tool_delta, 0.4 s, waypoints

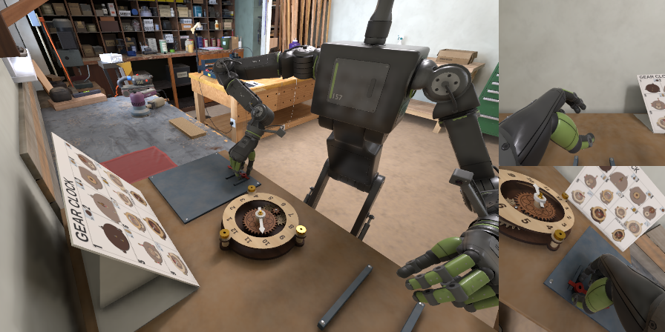R -12 486 693, 0 100 0, -71 0 -70, 15, tips 15 26 124, 16 68 125, 7 43 74, -10 40 66, -21 39 59. L 254 333 202, -81 58 -7, 35 58 74, 50, tips 15 -15 124, 23 -79 126, 6 -79 125, -10 -41 66, -21 -39 59. Base. Camera 1362, 1 54 84, 100 -2 0

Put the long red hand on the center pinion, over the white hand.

R500500500500500500489t500508500i500493500m500500499r500500500l500500500 L500500500t500500500i500500499m500500500r500500500l500500500
